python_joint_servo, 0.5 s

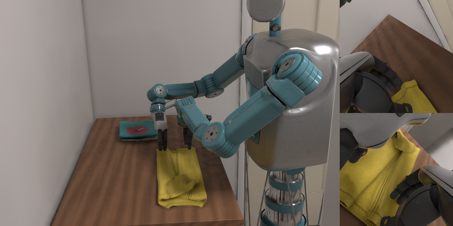R joints 41 39 -40 91 82 -77 -61, 456 -187 45, 0 0 -100, -1 100 0, 35, tips 15 22 125, 21 72 126, 4 72 125. L joints 50 -6 -72 82 50 -65 -16, 348 -188 46, -1 0 -100, 0 100 0, 35, tips 15 -22 124, 21 -72 125, 4 -72 125. Torso joints 303. Base. Camera 458 1301 683, -2 -95 -32, -100 3 -3
right.servo_j([0.720, 0.678, -0.697, 1.587, 1.428, -1.352, -1.073])
right.gripper.move(0.035)
right.move_thumb(0.015, 0.022, 0.125)
right.move_index(0.021, 0.072, 0.126)
right.move_middle(0.004, 0.072, 0.125)
left.servo_j([0.880, -0.111, -1.250, 1.426, 0.865, -1.133, -0.279])
left.gripper.move(0.035)
left.move_thumb(0.015, -0.022, 0.124)
left.move_index(0.021, -0.072, 0.125)
left.move_middle(0.004, -0.072, 0.125)
torso.move(0.303)
base.move(0.000, 0.000, 0.000)

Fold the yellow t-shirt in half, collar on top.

right.servo_j([0.719, 0.681, -0.669, 1.622, 1.418, -1.377, -1.050])
right.move_thumb(0.015, 0.023, 0.125)
left.servo_j([0.869, -0.115, -1.223, 1.464, 0.828, -1.173, -0.272])
left.move_index(0.021, -0.071, 0.125)
torso.move(0.290)
